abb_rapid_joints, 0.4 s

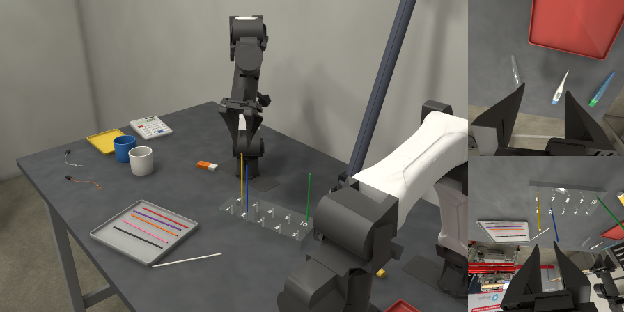R joints 48 -35 115 72 99 15, 190 -178 188, 42 24 -87, -51 86 -1, 28. L joints 0 28 73 82 89 -3, 399 296 109, -5 -1 -100, 5 100 -2, 75. Camera 822 521 655, -58 -67 -47, -75 66 -2
T_ROB_R: MoveAbsJ [48.0,-34.7,114.9,72.0,98.8,15.3], vmax, fine, tool0;
T_ROB_R: g_MoveTo 27.7;
T_ROB_L: MoveAbsJ [0.5,27.7,73.3,81.8,89.1,-2.5], vmax, fine, tool0;
T_ROB_L: g_MoveTo 75.0;

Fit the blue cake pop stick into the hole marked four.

T_ROB_R: MoveAbsJ [47.3,-26.3,112.2,66.3,91.9,2.7], vmax, fine, tool0;
T_ROB_R: g_MoveTo 27.6;
